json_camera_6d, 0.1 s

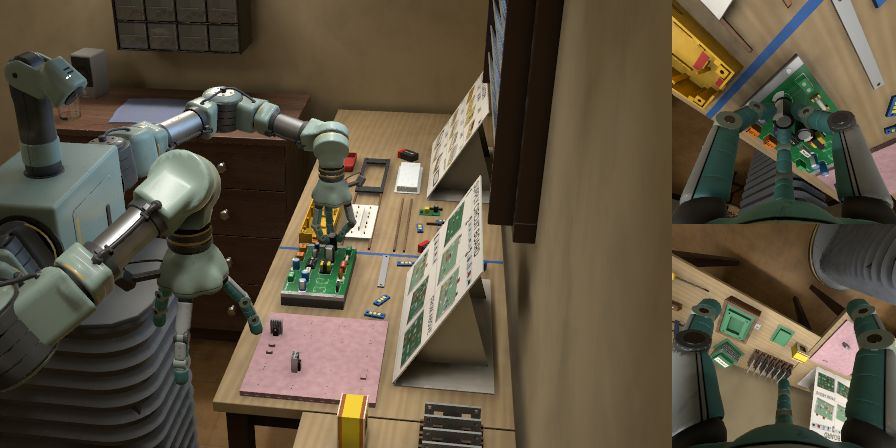R -190 159 1153, 0 89 46, 14 -45 88, 142, tips 0 -82 147, 71 41 147, -71 41 147. L -9 27 1965, 1 89 45, 94 15 -31, 20, tips 0 18 146, 16 -9 147, -16 -9 147. Base. Camera 984, 0 -89 -46
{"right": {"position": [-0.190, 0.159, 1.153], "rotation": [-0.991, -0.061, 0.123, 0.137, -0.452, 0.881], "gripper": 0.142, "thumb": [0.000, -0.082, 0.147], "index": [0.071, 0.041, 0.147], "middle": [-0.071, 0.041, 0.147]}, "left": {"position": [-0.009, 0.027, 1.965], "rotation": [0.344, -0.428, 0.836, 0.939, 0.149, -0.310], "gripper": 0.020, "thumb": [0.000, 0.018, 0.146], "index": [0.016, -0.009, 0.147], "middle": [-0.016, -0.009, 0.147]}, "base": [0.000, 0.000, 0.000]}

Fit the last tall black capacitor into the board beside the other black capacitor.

{"right": {"position": [-0.191, 0.159, 1.153], "rotation": [-0.991, -0.062, 0.123, 0.137, -0.452, 0.881], "gripper": 0.142, "thumb": [0.000, -0.082, 0.147], "index": [0.071, 0.041, 0.147], "middle": [-0.071, 0.041, 0.147]}, "left": {"position": [-0.009, 0.030, 1.966], "rotation": [0.348, -0.427, 0.835, 0.938, 0.151, -0.313], "gripper": 0.005, "thumb": [0.000, 0.012, 0.144], "index": [0.009, -0.005, 0.143], "middle": [-0.008, -0.005, 0.144]}, "base": [0.000, 0.000, 0.000]}
